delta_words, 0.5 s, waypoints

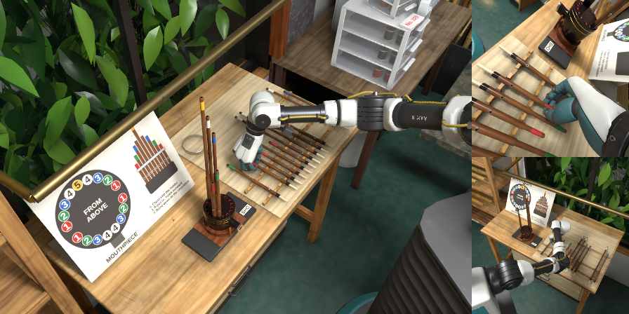R 60 1108 913, 18 96 23, -60 29 -75, 4, tips 15 36 124, 24 55 126, 7 56 126, -10 40 60, -21 40 54. Base. Camera 1136, 0 76 65, 100 0 0

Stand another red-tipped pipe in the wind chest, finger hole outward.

R up 46 away 3 tipaway 2 tipright 1 close 4t501514495i498492497m499494497r500501498l500501498 B500500500
